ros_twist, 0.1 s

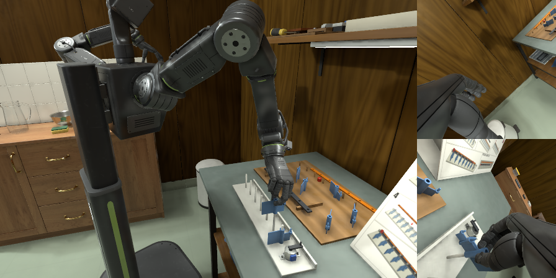R 243 -521 913, -25 6 -97, -28 -96 1, 6, tips 13 31 105, 20 49 105, 5 50 106, -8 34 52, -18 34 47. L 292 360 1231, 0 0 -100, -90 43 0, 81, tips 13 10 103, 18 -89 104, 3 -90 105, -11 -90 102, -24 -88 86. Camera -208 -868 1310, 52 77 -36, 82 -58 -4

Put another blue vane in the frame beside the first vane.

right_twist: {linear: {x: -0.001, y: 0.005, z: -0.013}, angular: {x: 0.00, y: 0.00, z: 0.00}}
right_gripper: {position: 0.000}
right_thumb: {thumb_x: 0.000, thumb_y: 0.000, thumb_z: 0.000}
right_index: {index_x: 0.000, index_y: 0.000, index_z: 0.000}
right_middle: {middle_x: 0.000, middle_y: 0.000, middle_z: 0.000}
right_ring: {ring_x: 0.000, ring_y: 0.000, ring_z: 0.000}
right_little: {little_x: 0.000, little_y: 0.000, little_z: 0.000}
left_twist: {linear: {x: 0.000, y: 0.000, z: 0.000}, angular: {x: 0.00, y: 0.00, z: 0.00}}
left_gripper: {position: 0.081}
left_thumb: {thumb_x: 0.000, thumb_y: 0.000, thumb_z: 0.000}
left_index: {index_x: 0.000, index_y: 0.000, index_z: 0.000}
left_middle: {middle_x: 0.000, middle_y: 0.000, middle_z: 0.000}
left_ring: {ring_x: 0.000, ring_y: 0.000, ring_z: 0.000}
left_little: {little_x: 0.000, little_y: 0.000, little_z: 0.000}
